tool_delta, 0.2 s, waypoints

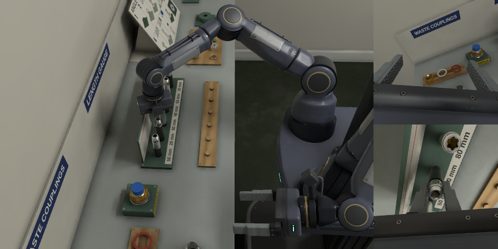R -148 940 866, 0 100 0, 96 0 28, 24. L 84 726 395, -97 21 15, 22 43 88, 110. Base. Camera 1047, -4 74 67, 100 5 0

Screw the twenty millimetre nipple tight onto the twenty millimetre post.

R500500501500500559493 L500500500 B500500500
